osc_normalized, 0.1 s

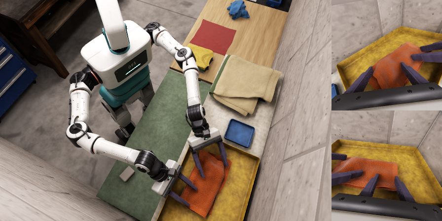R 772 -227 390, 73 20 -65, 26 -97 0, 57. L 770 -76 392, 75 -27 -60, -34 -94 0, 103. Base. Camera 753 -332 1298, -32 30 -90, 69 72 -1

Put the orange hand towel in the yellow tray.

[0.000, 0.000, 0.000, 0.000, 0.000, 0.000, 0.10, -0.002, 0.010, 0.042, -0.030, 0.003, 0.013, -0.61, 0.000, 0.000, 0.000]
